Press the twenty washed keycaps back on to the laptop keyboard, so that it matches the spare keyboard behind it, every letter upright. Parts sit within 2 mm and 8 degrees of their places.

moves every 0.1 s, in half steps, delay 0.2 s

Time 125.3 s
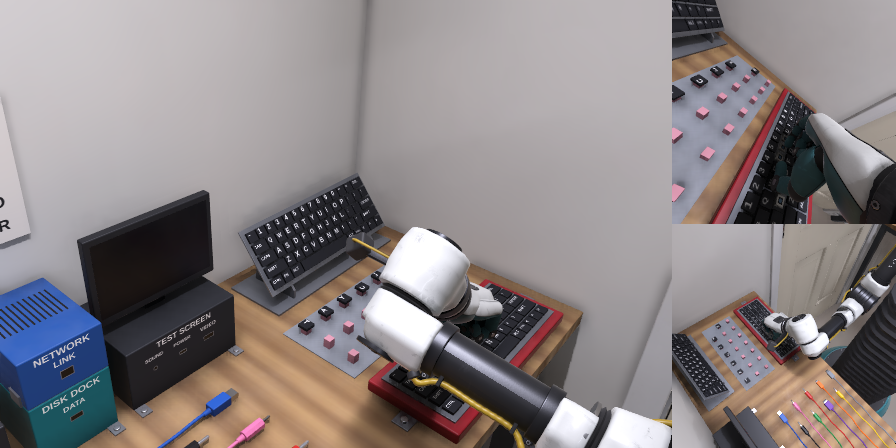C529 R542632408505600506564492576013t517528607i517567608m507544574r490541566l478539559e580600330

R498504499
hold
hold
R500492500t501498501
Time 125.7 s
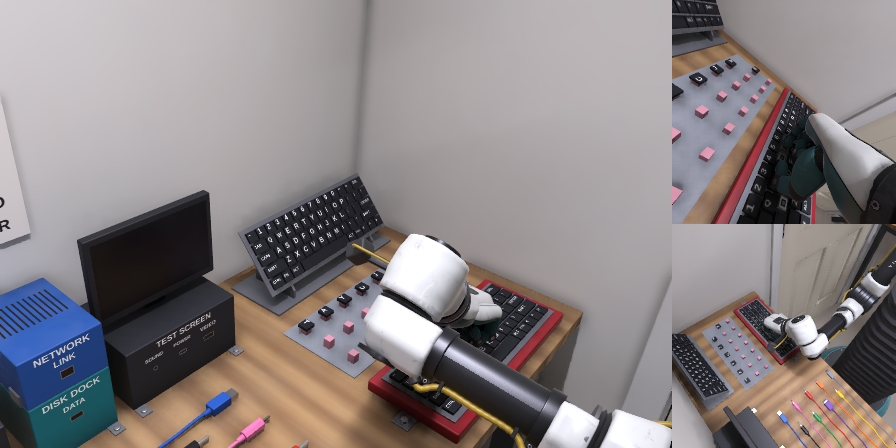C529 R542633408505600507564491576012t517528606i517567608m507544574r490540566l479539559e580600329

R500482500
R499474504500490500500
R499474511500478500500t500500499
R501478520498468501500t500501500
R501484529498464501500
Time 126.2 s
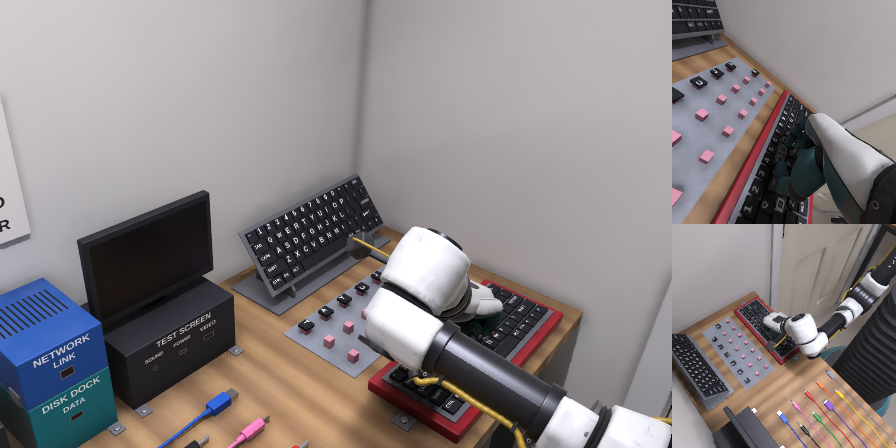C529 R542631409505600507562492578014t518527607i517567608m507544574r490540566l479539559e580600330

R502490539498462501500
R502494547499460502500
R503496551499460502500
R503496551499462502500
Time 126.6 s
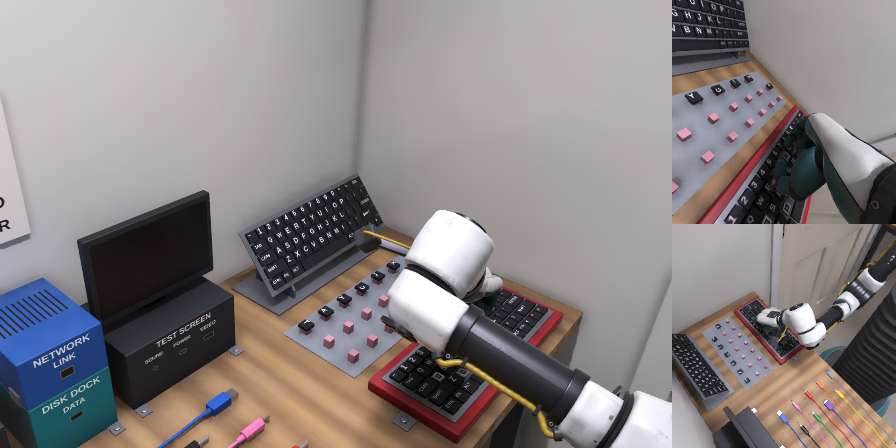C529 R543628415504600506542493591013t518527607i517567608m507544574r490540566l479539559e586600334

R503498551498462501500
R501498551500462500500
R501498551498462501500
R503496551498462501500
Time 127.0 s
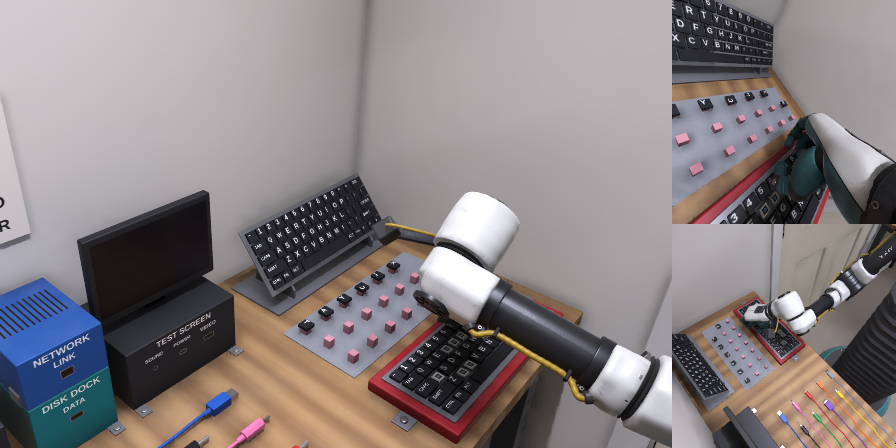C529 R543628426501600505515495599013t518527607i517567608m507544574r490540566l479539559e595597343

R503494551498462501500
R501494549498462501500
R499494552498462501500
R497494552501462502500
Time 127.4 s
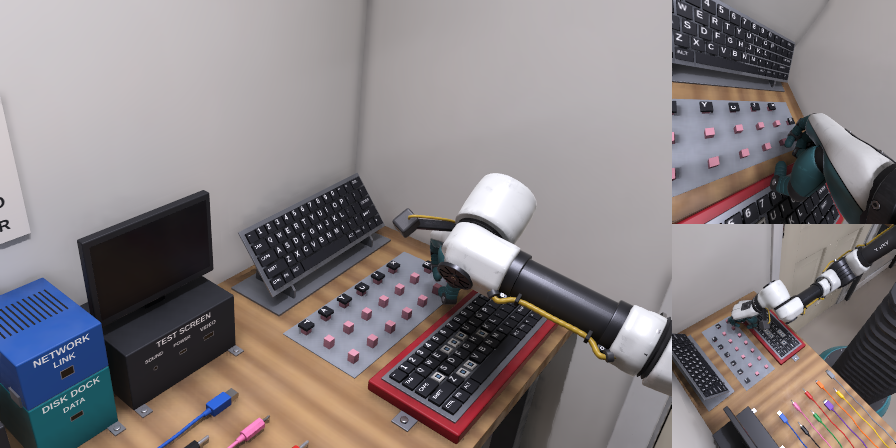C529 R544628436500600503489497599013t518527607i517567608m507544574r490540566l479539559e602592352

R499496552500462500500
R499496552500462500500
R501500551498462501500
R503504551498462501500
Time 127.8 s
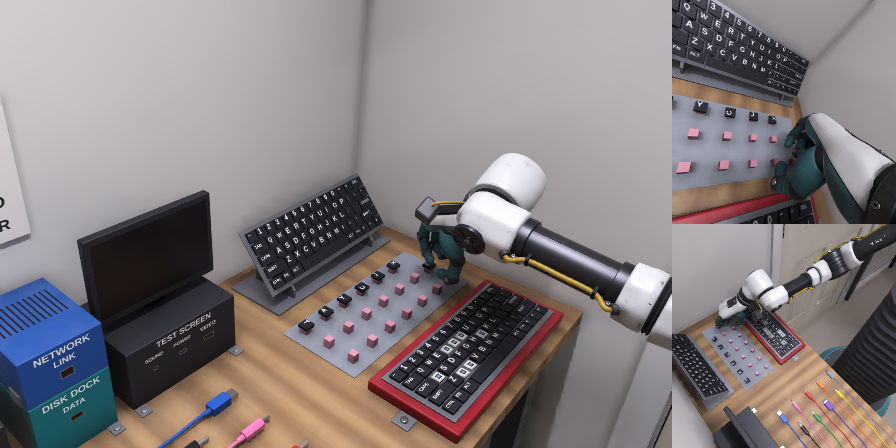C529 R543628447500600502462498593013t518528607i517567608m507544574r490540566l479539559e603586360

R504508545499462498500
R502512537500462500500
R500516525500466500500
R502518514500472500500
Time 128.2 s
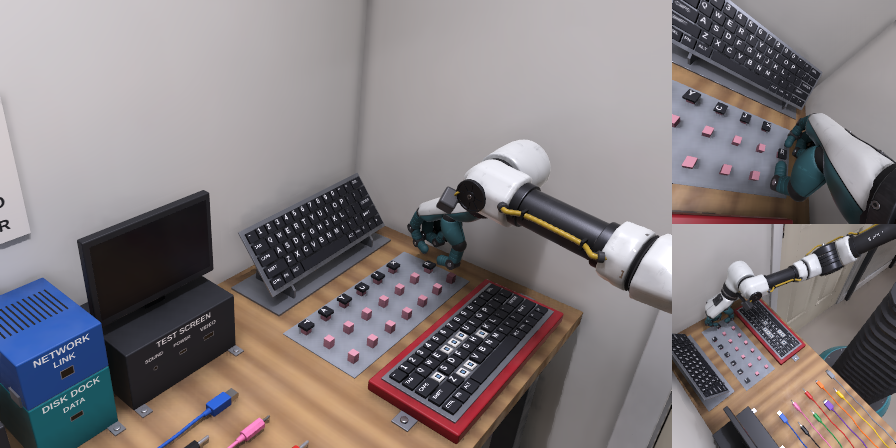C529 R544630458500600500439500579013t518528607i517567608m507544574r490540566l479539559e598579368

R501516504502482499500
R501512498502490499500
R501506496
R501502496500500500500
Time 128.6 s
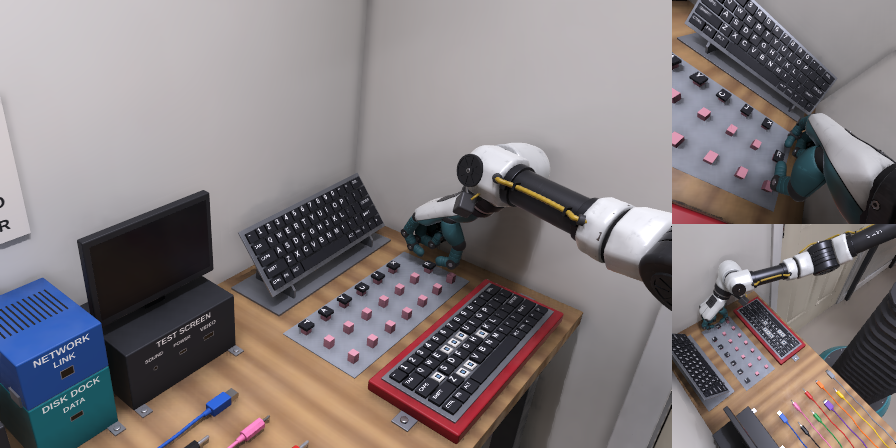C529 R544634462500600500424500565013t518528607i517567608m507544574r490540566l479539559e591574373

hold
hold
hold
hold
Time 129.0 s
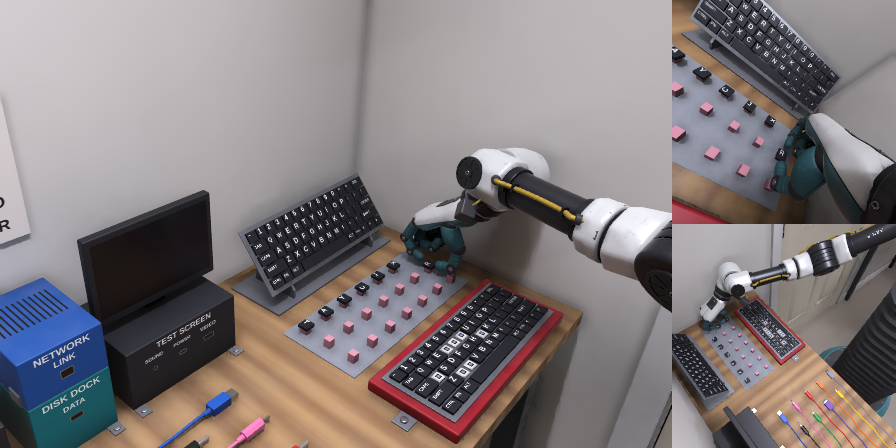C529 R544636462500600500423500564013t518528607i517567608m507544574r490540566l479539559e590573373

hold
R500494494
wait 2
R501494498
hold
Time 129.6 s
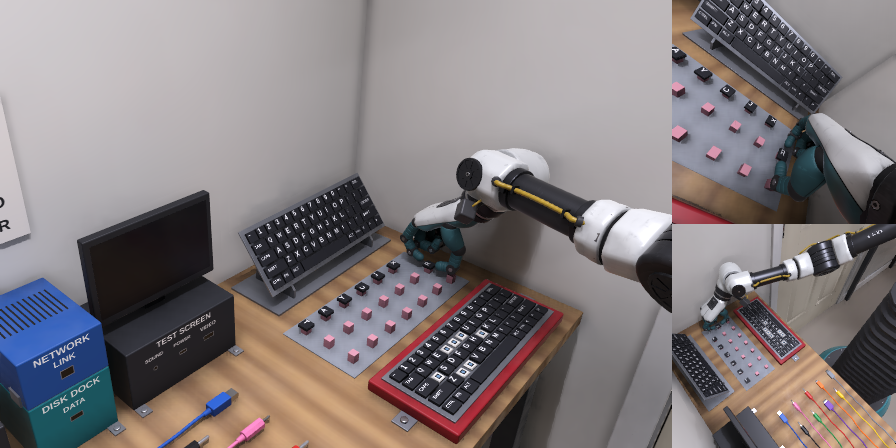C529 R544636462500600500424500564013t518528607i517567608m507544574r490540566l479539559e591574373

hold
R499496498t500505500i501495500
R500496500
R500496500i501495500
Ri500495500
Ri500495500
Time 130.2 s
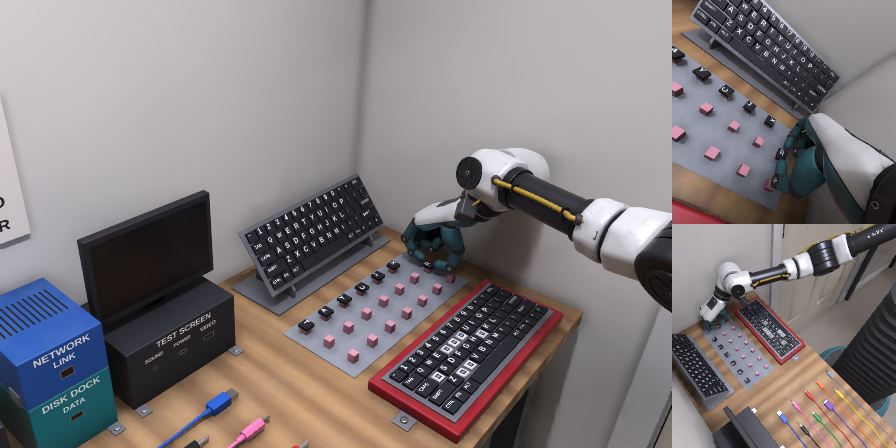C529 R544636462500600500424500564008t518531607i518563608m507544574r490540566l479539559e590573373

Rt500502500i500495500
Rt500500499i500499499
Rt500502498i500498498m500500497r500500497l500501498
R501490496l501500497
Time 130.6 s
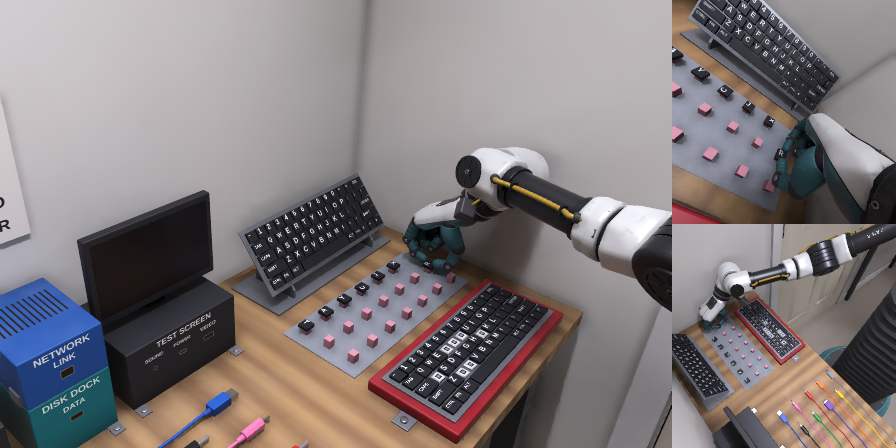C529 R544636463500600500424500564004t518532607i518559609m507544574r490540566l479539559e590573374

R500482494t500504498i501496498m500500497r500500497l501500497
R502476485m500500497r500500497l501501498
R502474470m500500497l500501498
R501472448m500500497r500501498
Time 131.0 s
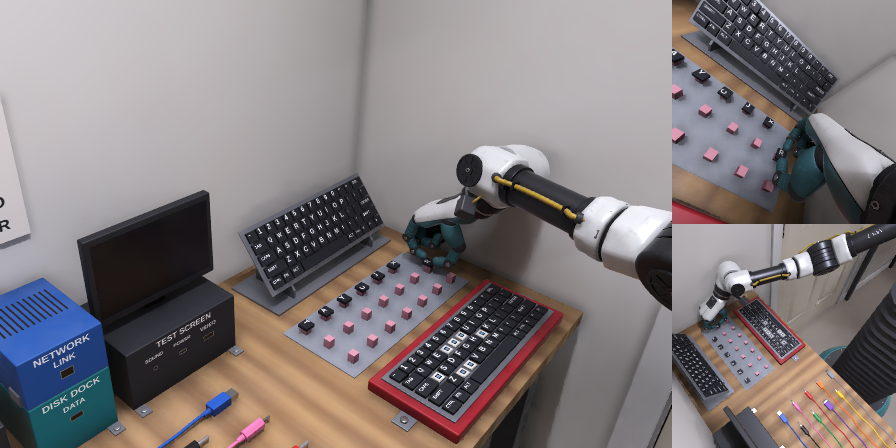C529 R544634462500600500424500564004t518532607i518560608m507544570r490540563l479539556e591573373

R497474428
R497480405
R498484393m500500499r500501498l500500499
R498490385
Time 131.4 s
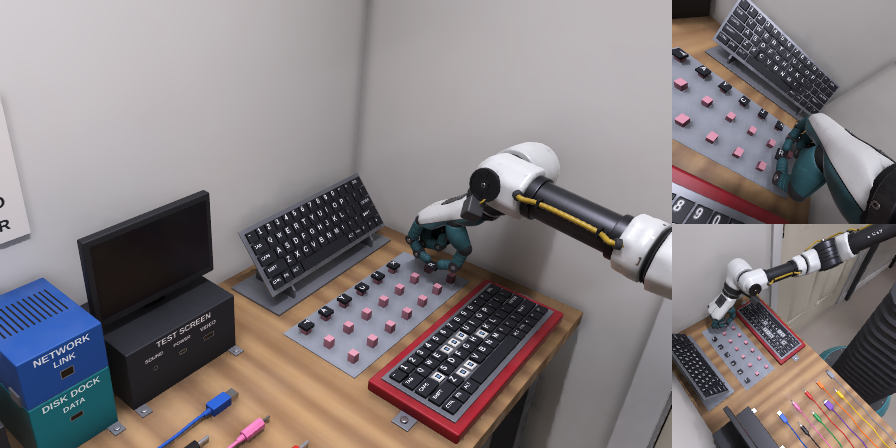C529 R544630451500600501424500565004t518532607i518559608m507544567r490541561l479540555e603578369

R501494386
R500500384
R498504391
R496508406
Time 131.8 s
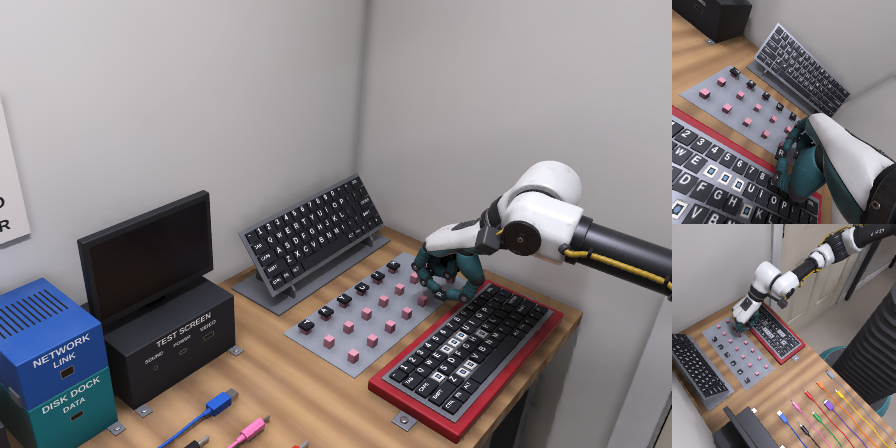C529 R544628428500600501424499565004t518532607i518559608m507544566r490541559l478540554e620581360

R494510429
R495510452
R497510472
R498510486
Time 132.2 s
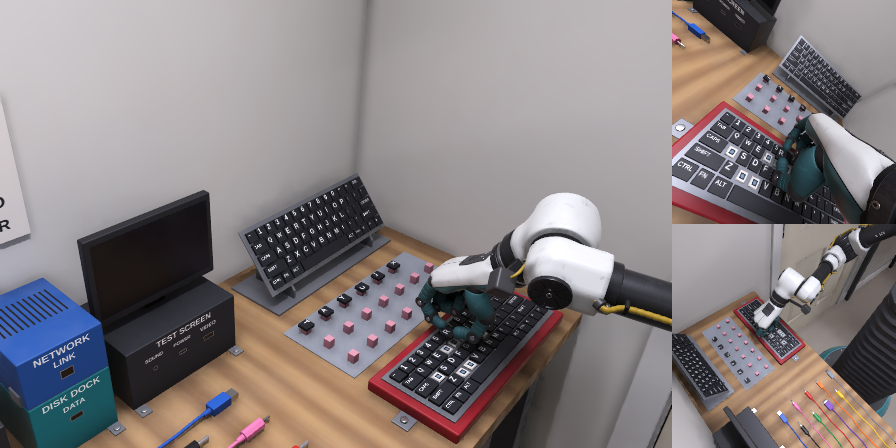C529 R543630411500600500424500565004t518532607i518559608m507544566r490541559l478540554e628585350

R498508494
R497504497
hold
hold
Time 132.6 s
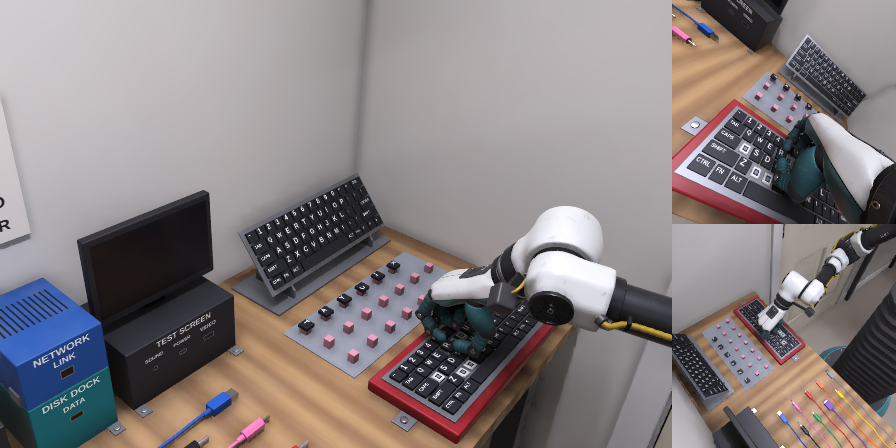C529 R543632409500600500424500564004t518532607i518559608m507544566r490541559l478540554e628587347

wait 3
R499498502
hold
R498498501
hold
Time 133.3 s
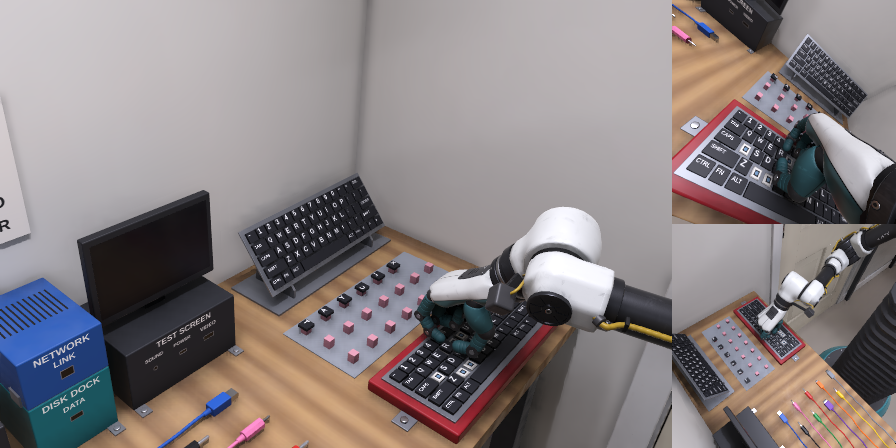C529 R543633409500600500424500564004t518532607i518559608m507544566r490541559l478540554e627587347

hold
Rt500501499i500497499
Rt499500500i500499500
Rt500498500i500502500
Rt500495500i500505499
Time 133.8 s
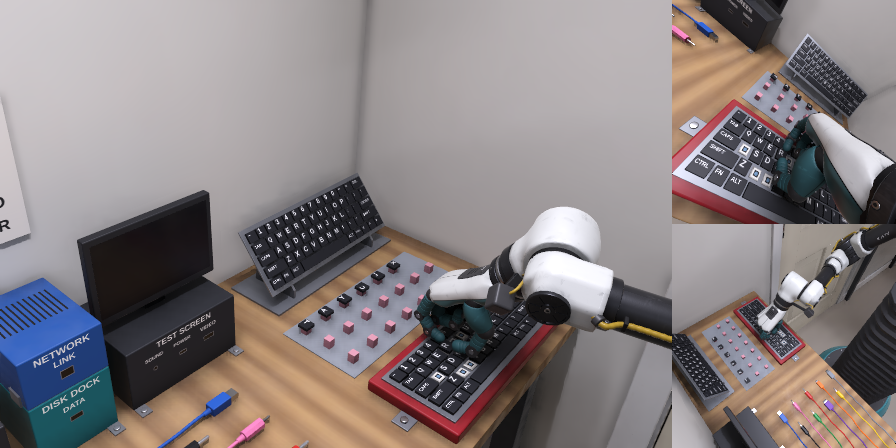C529 R543633409500600500424500564004t518532607i518560608m507544566r490541559l478540554e627588347

Rt500495500i499507500m500500502r500500502l500500501
Rm500500505r500499504l500499503
Rm500500506r500499505l500499504
Ri500501500m500500505r500499504l501499504
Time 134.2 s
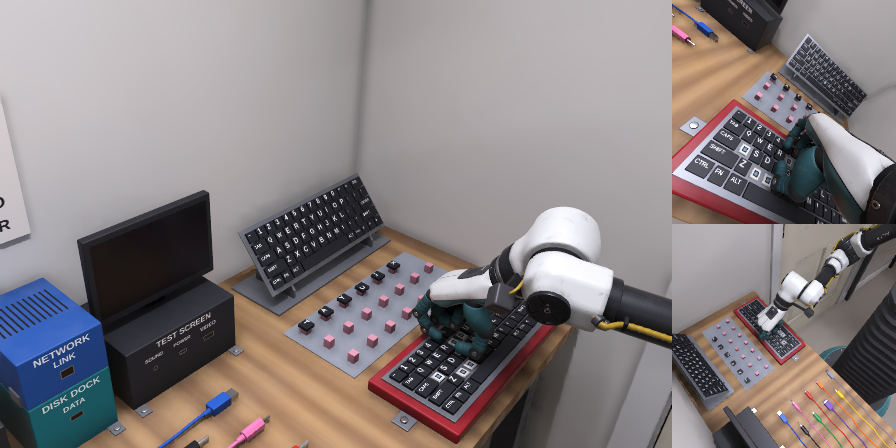C529 R543633409500600500424500564012t517528607i518565608m507544567r490541560l478540554e627588347

R498494499502500501500
R496488499503500503500r500500502
R487488506506500507500m500500501l500500501
R476492513509500510500
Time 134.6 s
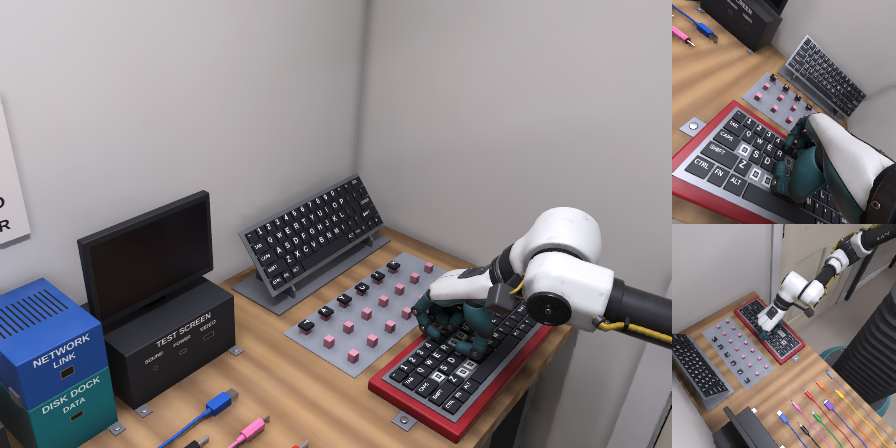C529 R542632409499600501424499564013t517527607i518567608m507544573r490540565l479539559e627588347

R474502511506500509500
R483506507
R494510500502500501500
R498508499
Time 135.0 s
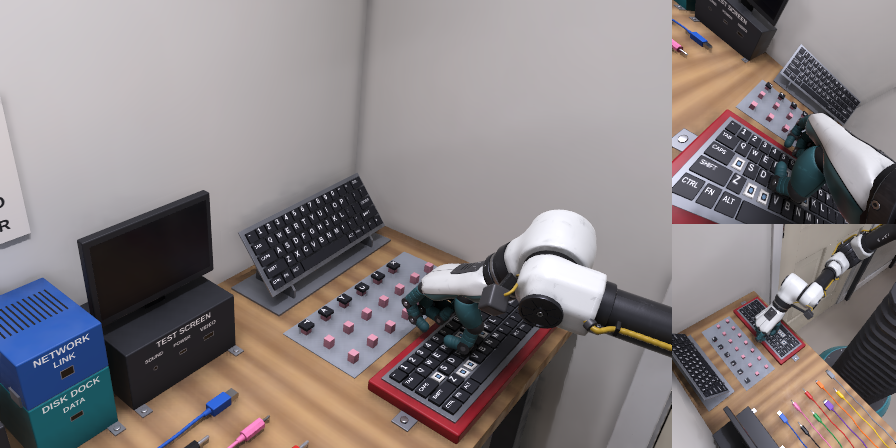C529 R538632411494600505424492564013t517527607i518567608m507544574r490540566l479539559e625589346

R499506496
hold
hold
hold
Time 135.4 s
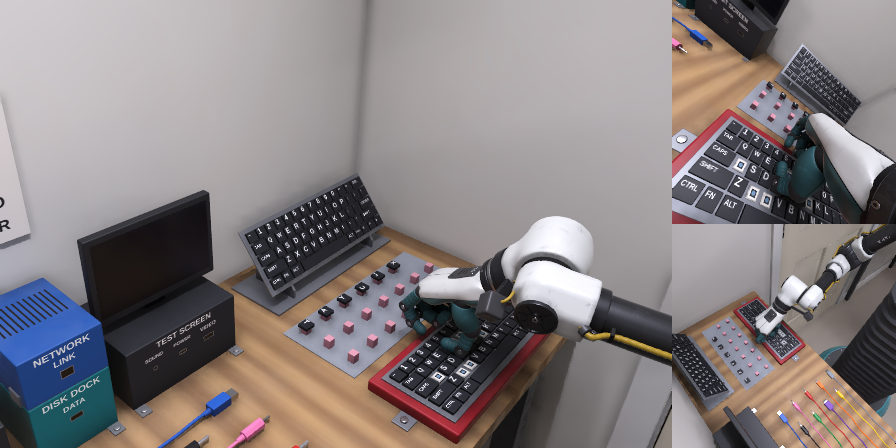C529 R538633411493600506424491564013t517528606i518567608m507544574r490540566l479539559e623590344

R500492500
R498484501
R486476502499500498500
R472474503498500499500
R451478509498500499500
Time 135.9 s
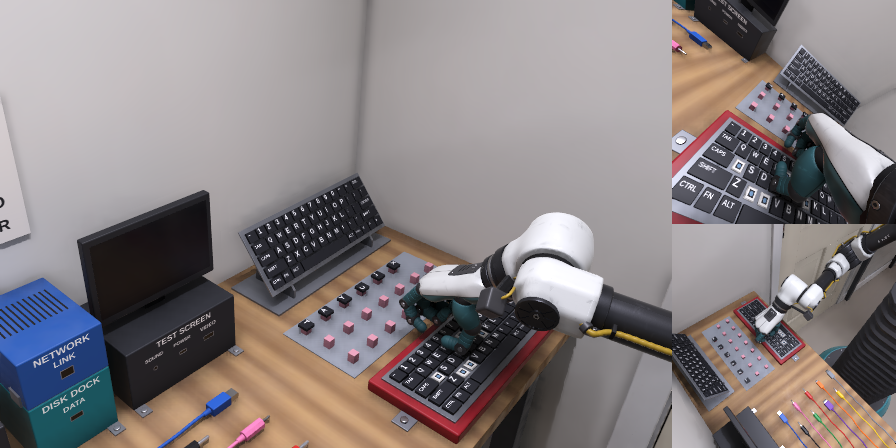C529 R538632412494600506424491564013t517527607i518567608m507544574r490540566l479539559e624590345

R433488514497500497500
R412492517497500497500
R399494519499500496500
R394498520499500496500
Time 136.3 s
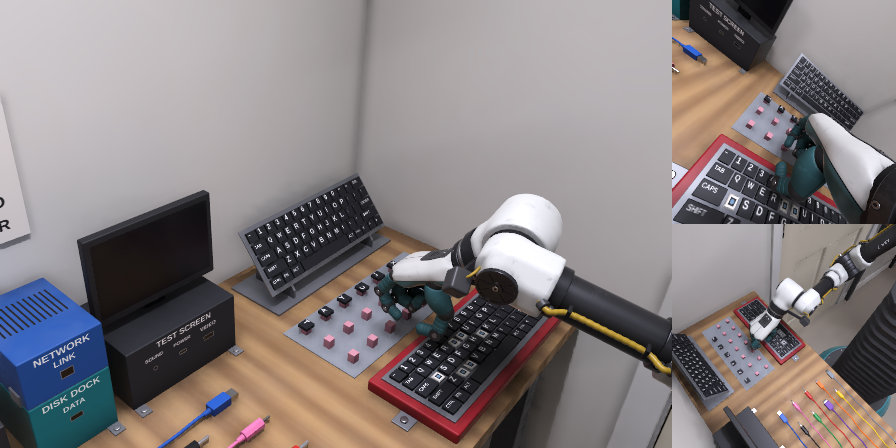C529 R527629414495600504424494564013t517527607i518567608m507544574r490540566l479539559e612594346

R396504520497500495500
R405508517
R421512513499500496500
R446518508
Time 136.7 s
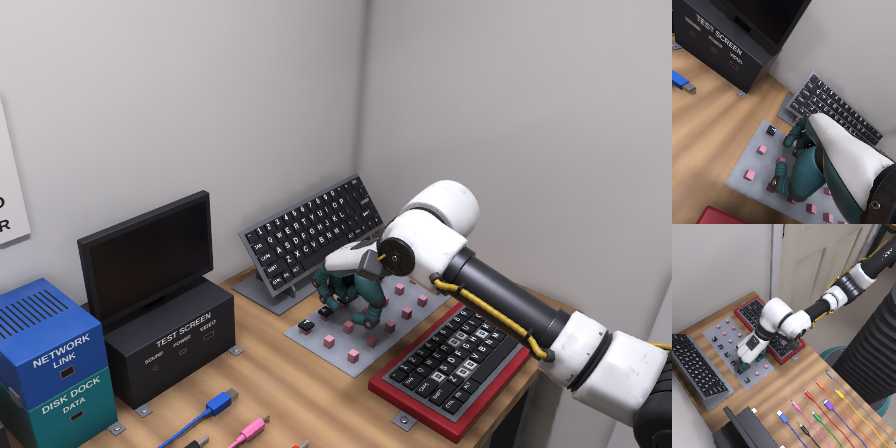C529 R506629418498600501423498564013t517527607i518567608m507544574r490540566l479539559e583595345

R466518505499500498500
R486518502
R494512502
R499508498
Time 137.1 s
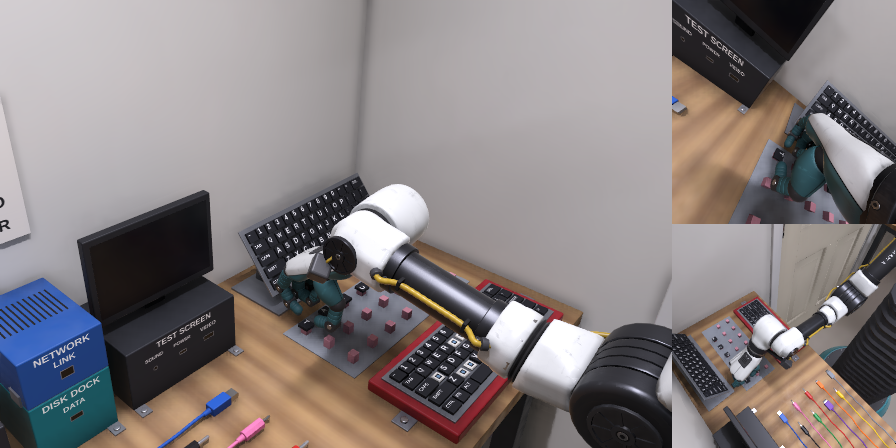C529 R496634420500600500423500564013t517527607i518567608m507544574r490540566l479539559e568591346

R499502498
R501500498
hold
hold
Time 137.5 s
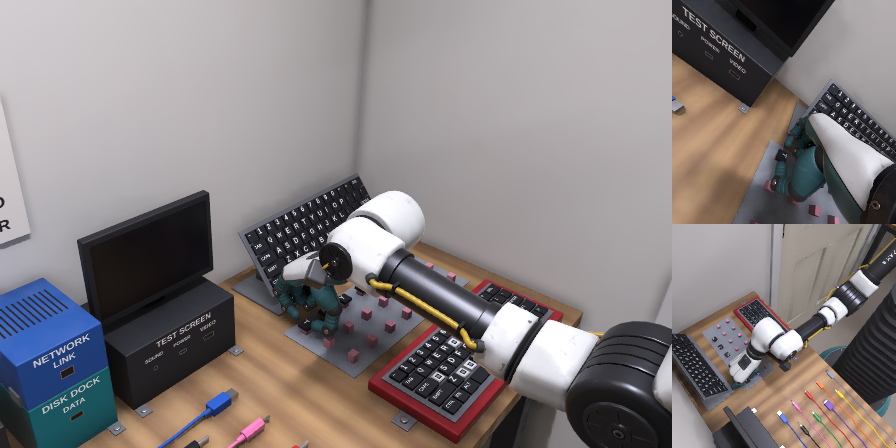C529 R495636420500600500423500564013t517527607i518567608m507544574r490540566l479539559e567590346

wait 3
R501496498
hold
hold
R501496498t500505500i500495500
R504496499
Ri500495500
R501498498t500502500i501495500
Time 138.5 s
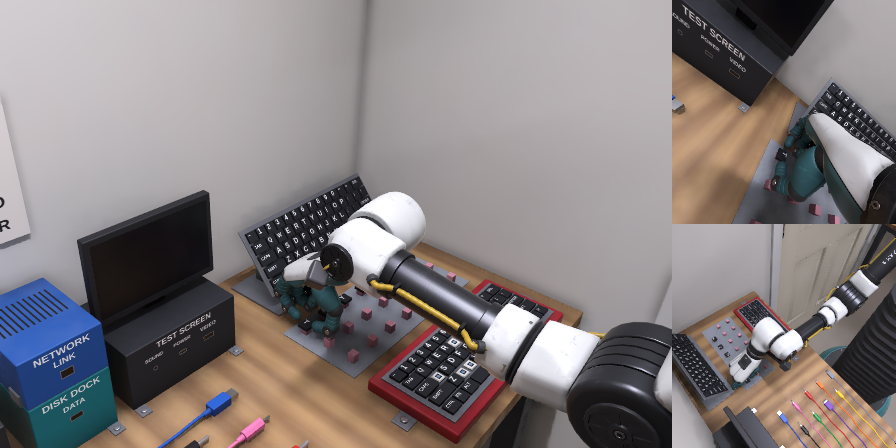C529 R496636421500600500423500564012t517528607i518566608m507544574r490540566l479539559e567591346

Ri501495500
Rt500502500i501495500
Rt500499499i500499499
R501496498t500502498i500497498m500500498r500500498l500500498
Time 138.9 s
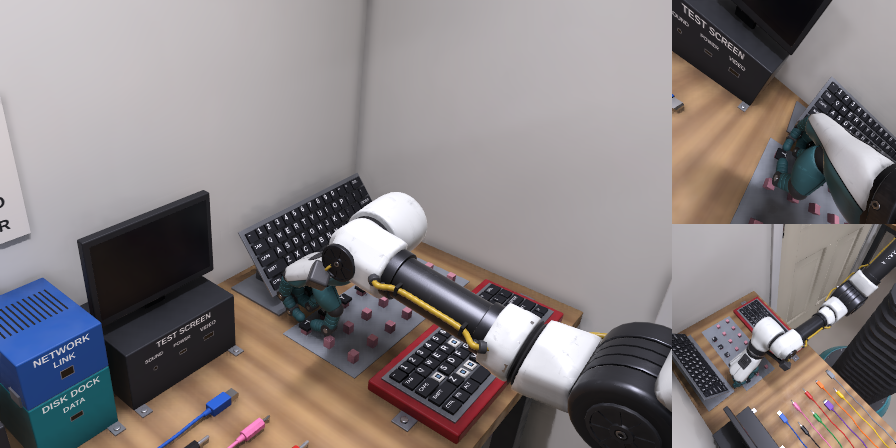C529 R496636421500600500423500564005t517532607i518560608m507544574r490540566l479539559e568591346

R501490496m500500497r500500497l501500497
R501482496500498500500t501503499i501496498m500500497
R505474497500488500500m500500497r500500497l501501497
R512472497500478500500m500500497r500500497
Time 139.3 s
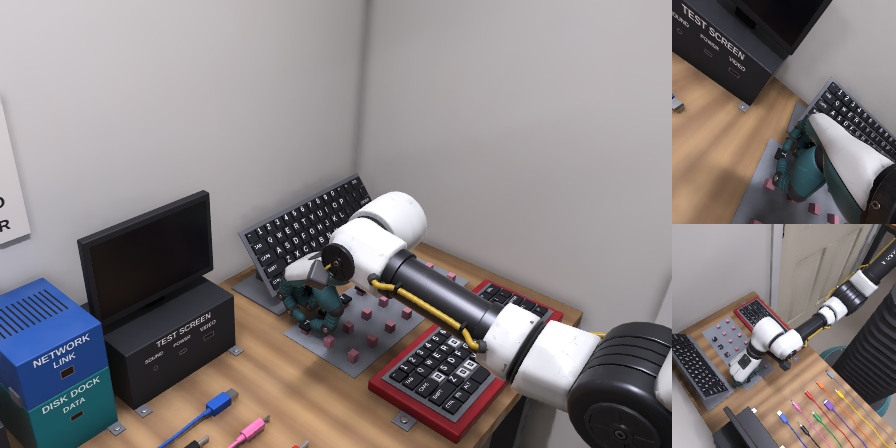C529 R496636421500600500423500564004t517532606i518559608m507544572r490540564l479539558e568591346

R522474496500468500500t500502498m500500497
R531478494500462500500m500500497r500501498l500501498
R540482494500460500500
R545484490500460500500
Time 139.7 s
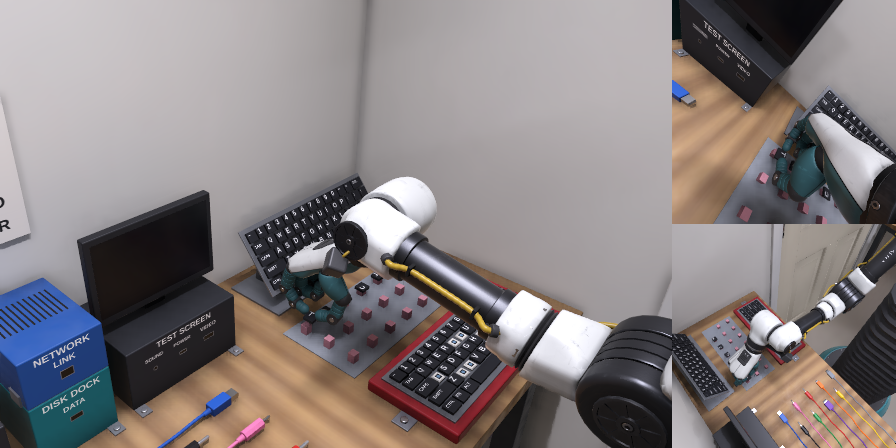C529 R498631420500600500415500553004t518532607i519559608m507544569r490540561l479540555e571590349

R551490488500462500500
R553494488500460500500
R553496488498460501500
R551496488498460501500
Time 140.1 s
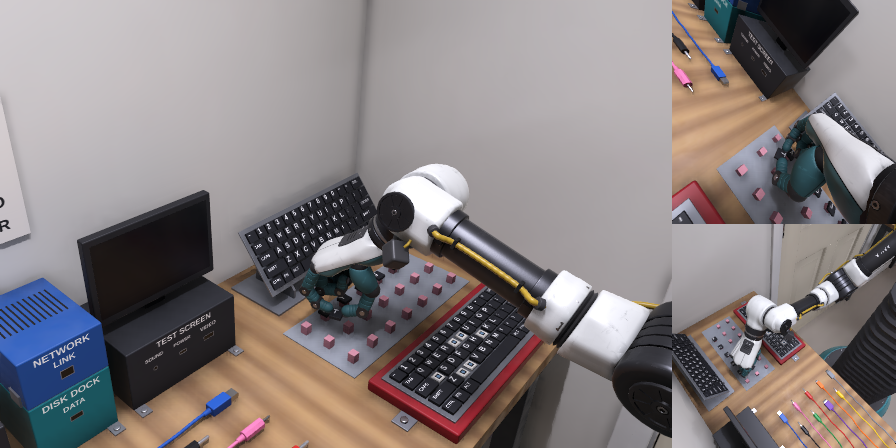C529 R507629419500600501404500528004t518532607i519559608m507544567r490541559l479541553e582590354

R551496488498462501500
R551496490500460500500
R549496489500460500500
R547496490500460500500
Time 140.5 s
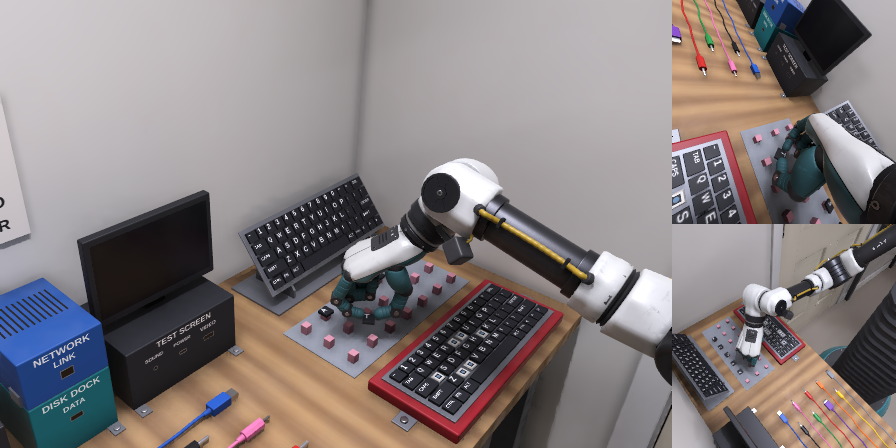C529 R517629417500600500400500500004t518532607i519559608m507544567r490541559l479541553e594587360

R548496487498462501500
R551496488498460501500
R551496488500460500500
R551496488499460498500
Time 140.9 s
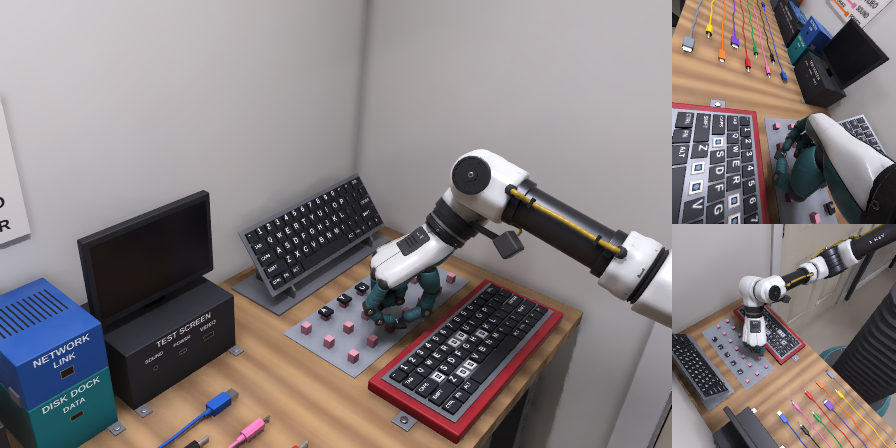C529 R527629415500600501404500472004t518532607i519559608m507544567r490541559l479541553e602583364

R549500489499462498500
R547504490498460501500
R539508490498460501500
R531508492500462500500
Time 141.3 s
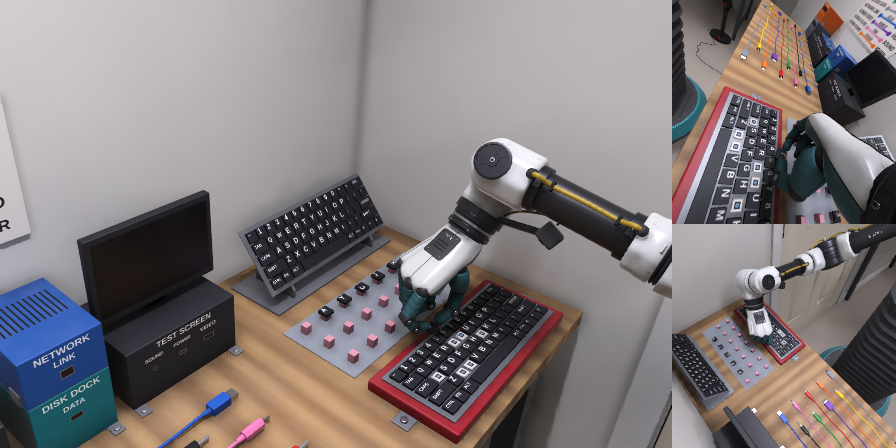C529 R536629413500600501414500450004t518532607i519559608m507544567r490541559l479541553e606579367

R519508493499470498500
R512508497499480498500
R504506499500490500500
R503506497500496500500
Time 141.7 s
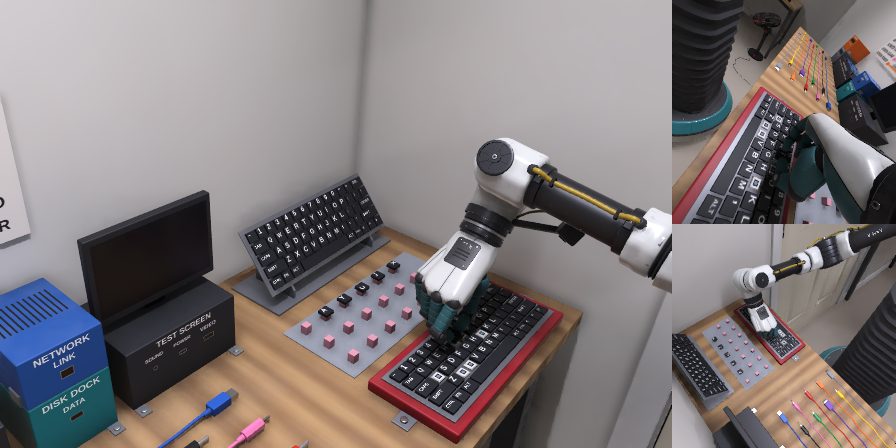C529 R544631412500600500432500427004t518532607i519559608m507544567r490541559l479541553e605578368

hold
hold
hold
R498498501
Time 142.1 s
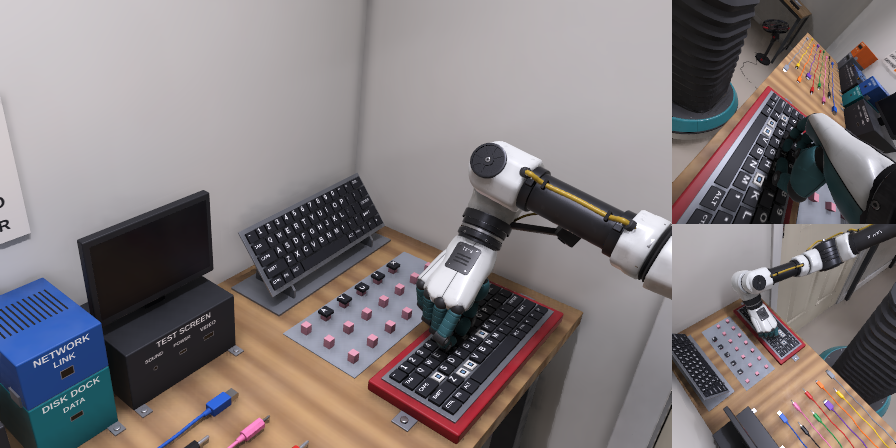C529 R544633412500600500436499424004t518532606i519559608m507544567r490541559l479541553e603579368

hold
hold
R499496498
hold
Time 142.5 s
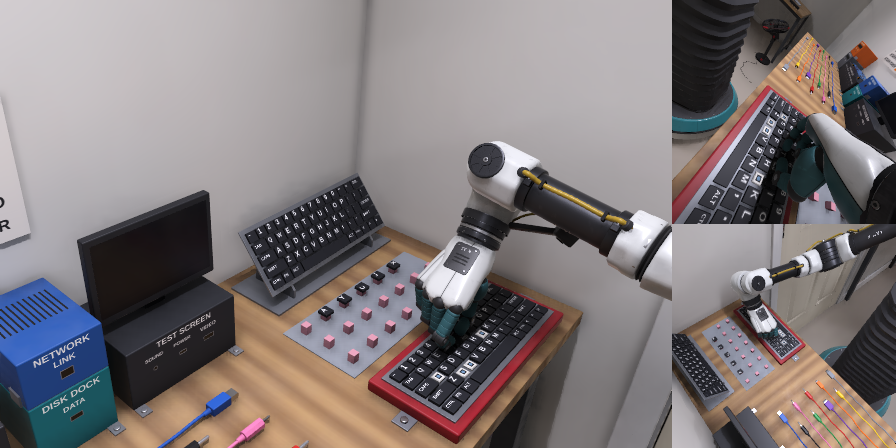C529 R544633412500600500435500424004t518532606i519559608m507544567r490541559l479541553e602579368

hold
hold
Rt499501500i500497499
Rt499500500i500499500
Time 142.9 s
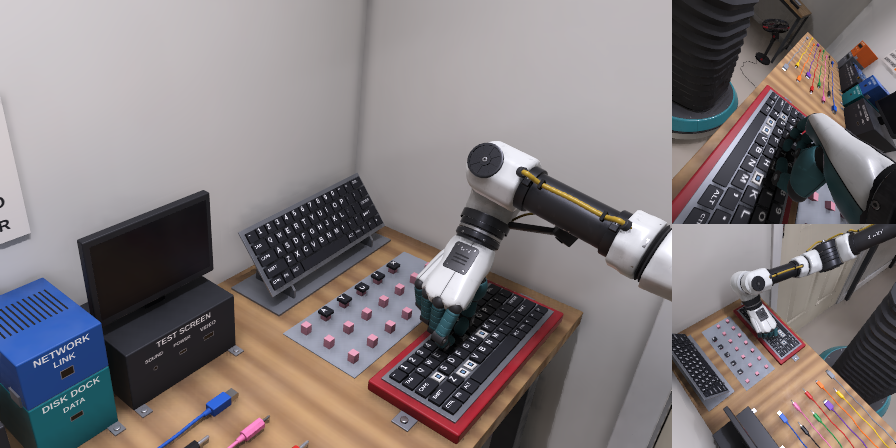C529 R544633412500600500435500424004t518532606i519559608m507544567r490541559l479541553e602579368

Rt500498500i500502500
Rt501495501i500505500
Rt500494501i499508500m500500502r500500502l500499501
Rt500497500m500500505r500499504l500499502
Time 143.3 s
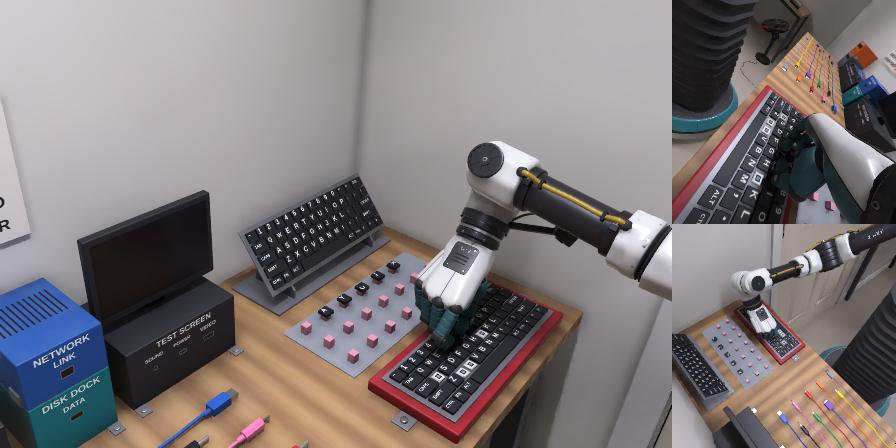C529 R544633412500600500435500424006t518531606i518560608m507544567r490541559l479541553e602579368

Rt499499499i499503499m500500506r500499504
Rr500500504l500500502
R499494496m499500503r500500502l500500502
R498488494497500503500r500500502
